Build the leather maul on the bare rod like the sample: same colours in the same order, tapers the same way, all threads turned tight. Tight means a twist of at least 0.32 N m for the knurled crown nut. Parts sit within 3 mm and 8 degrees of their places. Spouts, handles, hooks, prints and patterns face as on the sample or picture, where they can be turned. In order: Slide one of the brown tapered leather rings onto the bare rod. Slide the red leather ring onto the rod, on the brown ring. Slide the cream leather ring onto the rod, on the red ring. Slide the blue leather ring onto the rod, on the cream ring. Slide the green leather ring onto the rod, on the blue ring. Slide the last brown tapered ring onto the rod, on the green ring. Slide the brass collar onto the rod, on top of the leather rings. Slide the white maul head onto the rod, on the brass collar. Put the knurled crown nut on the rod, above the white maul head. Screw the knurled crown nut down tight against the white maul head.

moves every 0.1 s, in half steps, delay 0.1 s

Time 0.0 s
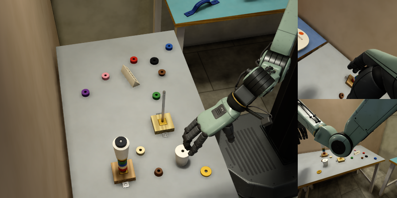C551 R553780431500600500405500470115t519487648i527625649m505626650r484626645e614771507

hold
Rm500498500
Ri497500500m500477498r500488501
Ri495500500m501448482r500451492
Ri494500499m502437455r502431465
Ri495500499m502457451r503444438
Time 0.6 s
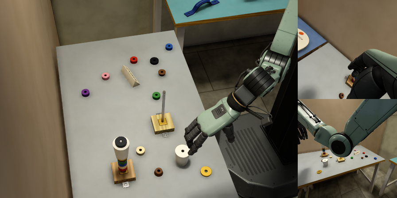C551 R553780431500600500405500470104t519487648i524625649m505596645r484604646e614771507

Rm502483467r504476447
Rm501496487
Rm500498492r500499493
Ri500501500m500500494r500500498
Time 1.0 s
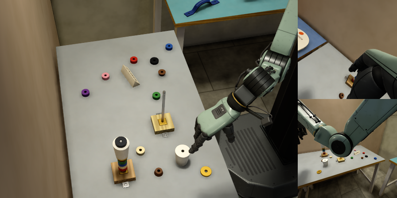C551 R553780431500600500405500470080t520487647i520620650m508553595r487549582e614771507

R497504510498504499500t500503501i500498500
R495510524498508499500t500507501i500494500m500500499
R490518547496514499500t500510501i500492500
R486526569492522498500t500510500i500491499
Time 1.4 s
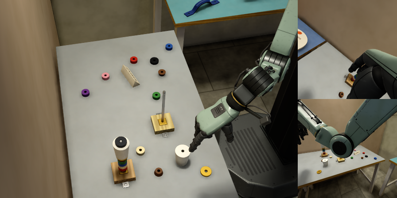C551 R552781433500600499404500472075t520491648i520616650m508553589r487549580e615772509

R483536587490528497500t500510500i500491500
R482538597490532499500t500510500i500490500
R481540599490534499500t500510500i500490500
R481542599490534499500t500511500i500489500
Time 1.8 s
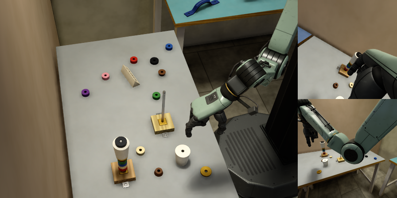C551 R549788451501600492400500492055t520504649i520604650m508552589r487549580e617780522

R481542599489534501500t500511500i500490500
R481540599489534501500t500510500i500495500
R482540597491532502500t500499500i500499500
R481542599491534503500t500509499i501488498m500500498r500500498
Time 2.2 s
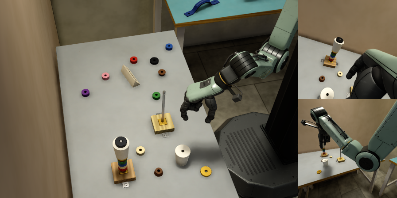C551 R545797472497598483402500518035t520518649i520592650m508552589r487549580e623788537

R481542599491534503500t500501500i500498500m500500501r500499500
R483540597491534503500t500503500m500500501r500500501
R484540595492532506500t500501500
R483542597492532506500
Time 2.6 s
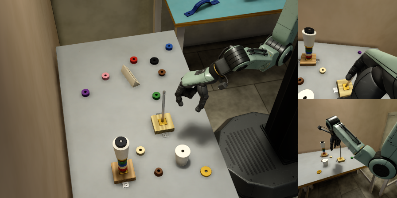C551 R541806494490597476409501542030t520521649i520589650m508552590r487548580e631792551

R482542597492534506500t500501500
R482542597491534508500
R483542597493534508500
R484542595493534508500
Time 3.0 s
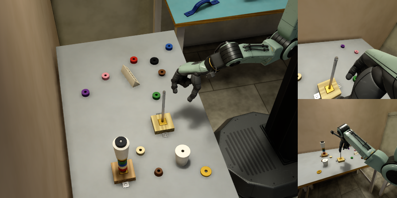C551 R537815515479594473422501563030t520522649i520590650m508552590r487549580e640794561

R482540595493534508500
R482540595495534509500
R484542595495534509500
R484542595497534511500
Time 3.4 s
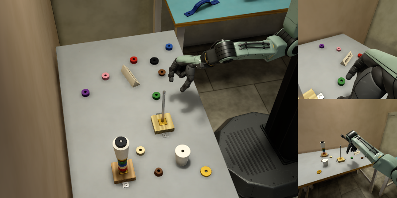C551 R533824536467591475441501581030t520522649i520590650m508552590r487549580e648794566

R482542595497534511500
R480542594497534510500
R482542595497536510500
R483542593498534512500
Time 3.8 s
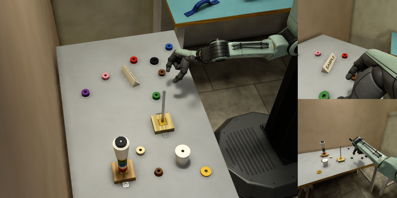C551 R529833558455587481463501593030t520522649i520590650m508552590r487549580e652794567

R483544587500532513500
R483546578499530510500
R487544557500522506500
R493538531501512502500
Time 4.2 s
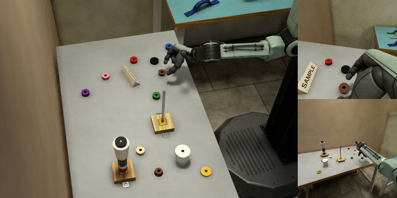C551 R526843577445583491486501599030t520522649i520590650m508552590r487549580e650794565

R497524511
R497510503502502501500
hold
R501500498
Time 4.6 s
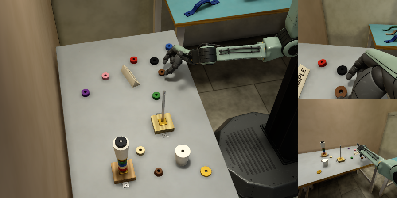C551 R525848582443582495491500600030t520522649i520590650m508552590r487549580e648794565

hold
R496506499
R491516502
R487524500
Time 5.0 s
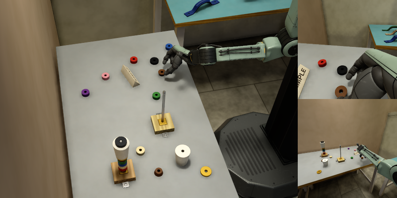C551 R524849582443582495492500600030t520522649i520590650m508552590r487549580e648794565

R485530500
R487528500t500504500i500496500
R494524500t500507500i500493500
R498516499t500510500i501490500
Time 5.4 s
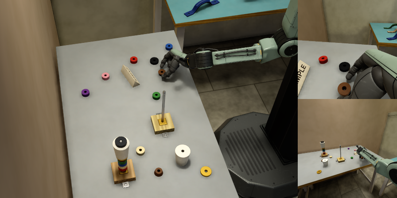C551 R522855582443582495491500600028t520523649i520589650m508552590r487549580e644794564

Rt500511500i501489500
Rt499511500
Rt498500500i499499500
Rt499503498i500495498m500500499r500500498
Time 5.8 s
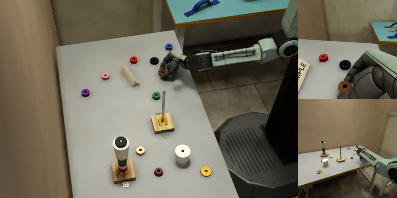C551 R521856582443582495491500600015t521532650i521580651m508552590r487549580e644794564

Rt499508497i501490497m500500496r500500496
Rt500511497i502488497
R502492501t499512497i501490497m500500496r500500496
R502478501i501490498m500500496r500500497
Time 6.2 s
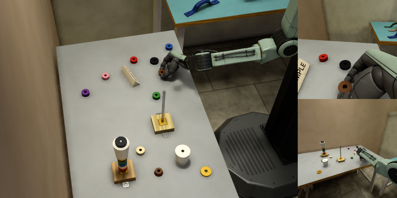C551 R521857582443582495492500600015t521531649i521578650m508552586r487549577e644794564

R500456494t500510498i501492498m500500496r500500497
R499434483500498500500t501506499i501495499m500500496r500500497
R498422464500496500500t501505499m500500496r500501497
R500426444500494500500t501506499i501494499m500500497r500501497
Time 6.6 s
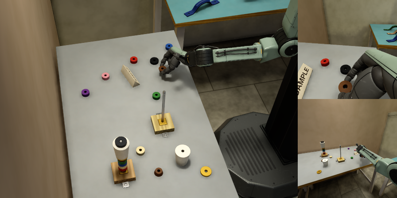C551 R521847580443582495491500600014t520532648i520578650m508553581r487549573e645794565

R499432427500492500500t501507499i501492498m500501497r500501497
R499436418500492500500t501509499i501491498
R500438416500492500500t501510498i501490497m500501498r499501498
R498438416500492500500t501511497i501489497r499502499
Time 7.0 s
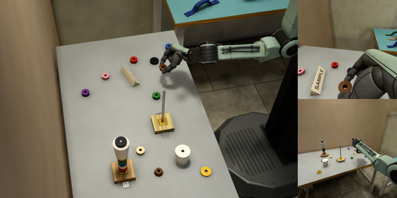C551 R521832566443582492486500599015t520532649i521578650m508554577r487550569e644794564

R497440418498492499500
R498440416498490499500m500500499
R498438416500490500500
R500438416500492500500
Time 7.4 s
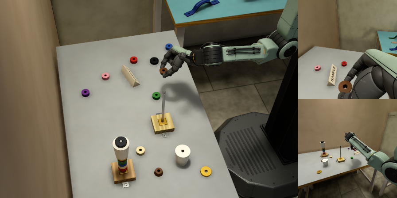C551 R521819547444582489480500598015t520532648i520578650m508554576r486552568e638794561

R500440416498492499500
R498438416498490499500
R497440418500490500500
R497442418500492500500
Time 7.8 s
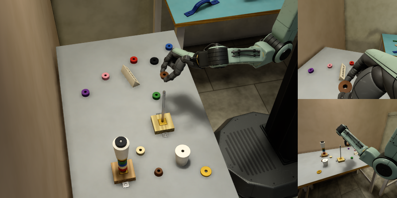C551 R521805529444582485474500597015t520532648i520578650m508554576r486552568e630792554

R498460422500492500500
R500486431500492500500t501509498i501491498r500500499
R499508454t502510498i502490498
R500524479498498499500t502507499i501493499
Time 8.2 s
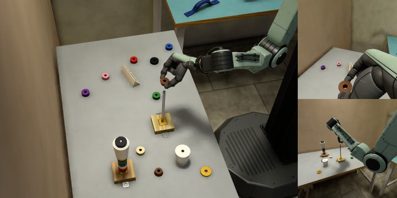C551 R520797512445582483469499595015t520532648i520578650m508554576r486552568e623790545

R499522496498498499500t501505499i501494499m500500501r500499501
Rt500504500i500495499m500500502r500499502
R499502502t500504499m500499503r500499503
hold
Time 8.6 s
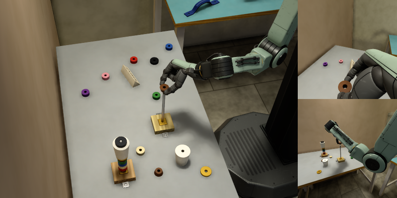C551 R520800509446582482468500595015t521532648i521579650m508554576r486551568e623790545

Rm500500502
R500504500
R500510500
R500514500
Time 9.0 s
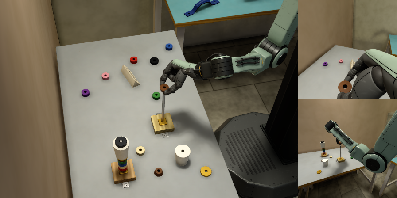C551 R520801509446582481468500595015t521531648i520579650m508553579r486551570e624790545

R502514501
R502518501
R500524500
R500538500
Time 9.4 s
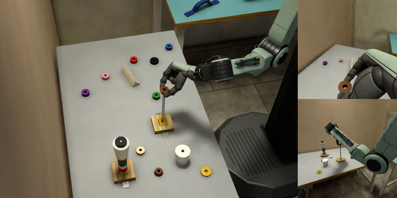C551 R520804509446582482468500595015t521531648i520579650m508553579r486551570e625790546

R500558500
R500574500
R500580500t500505499
R502582501t500507499i501493498
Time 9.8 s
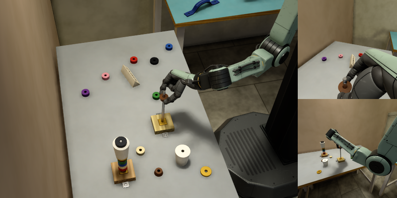C551 R520816509446582482468500595015t521531648i520579650m508553579r486551570e627791548

R502582501t500508499i501492498m500500498r500500499
R500582500t500509499i501491498r500501498
R500582500t501510498i501490498m500501498
R500574500t501511497i501489497m500501498
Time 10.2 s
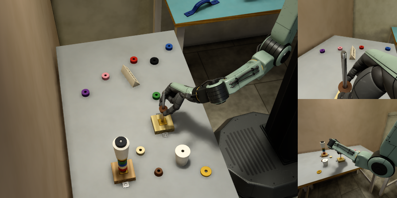C551 R520835509445582482468500595015t520532649i520578650m508553578r486551569e628791549

R502564501r500500499
R502546501t501505499i501495499m500499500
R500528500t500500501i500501500m500499501r500500501
R500514500t500499500r500500501
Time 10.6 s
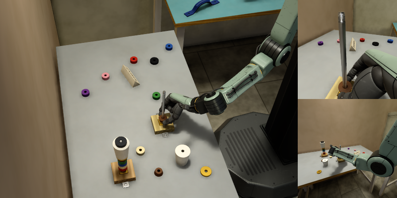C551 R520849509445582482468500595015t520532648i520578650m508554576r486552568e628791549

Ri500501500
Rt500499500
Rt500498500i500502500
Rt499494500i499506500m500500502r500499501
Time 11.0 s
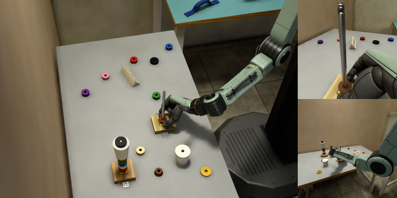C551 R520851509445582481468500595017t521530649i520580650m508553577r486552569e628791548

Rt499490500i499509500m500499507r500498505
Rt498489500i499510500m500500507r500499506
Rt498491500i499508500m500500507r500499507
Ri500505499m500500506r501499506
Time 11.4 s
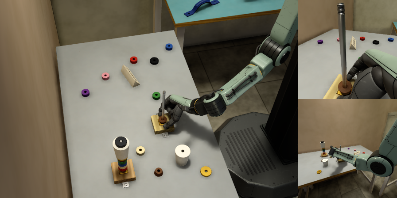C551 R520851509445582481468500595030t520522649i520589650m508553583r486550573e628791548

R506496502
R517486507t499501500i500499500m500500503r500499502
R530472519t500506499i500497500m500500501
R544458536t501511499i501492500m500500498r500500498
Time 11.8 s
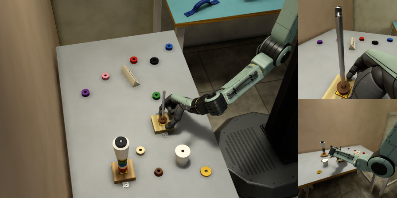C551 R522849510446582482468500595036t519517649i519593649m508552589r487549579e629792550

R528462560500498500500t501503500i500499500m499500500r500500501
R491482585500494500500t500501500i500498500r500500501
R464496600500494500500t500497501i500502501m500500502
R455502601500496500500i500501500
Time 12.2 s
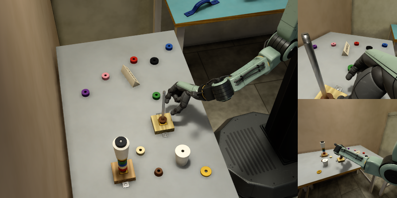C551 R526842522446582480466500594027t519524648i520589650m508552589r486548580e638794559

R453502601501496502500
R455502601501496502500
R455502603501496502500
R455504603502496501500
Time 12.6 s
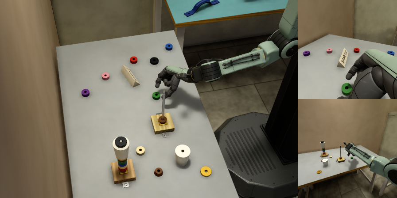C551 R517843544447582478462501592030t519522649i520590650m508552590r486548580e642794563

R453504601500496500500
R453502601499496502500
R453502603501496502500
R455502603502494501500
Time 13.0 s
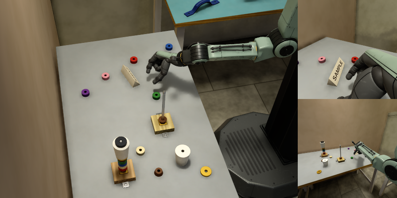C551 R507843567448582475458501591030t519522649i520590650m508552590r486548580e639794564

R453502603502496501500
R453504603502496501500
R454506599502496501500
R457510594502496501500
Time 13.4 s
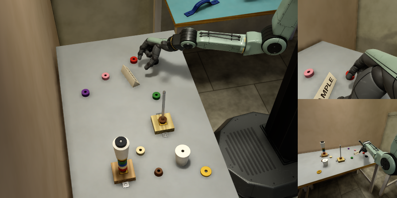C551 R499844586449582473454501589030t519522649i520590650m508552590r486548580e629793567

R468518572
R481526542
R492524519500500500500
hold
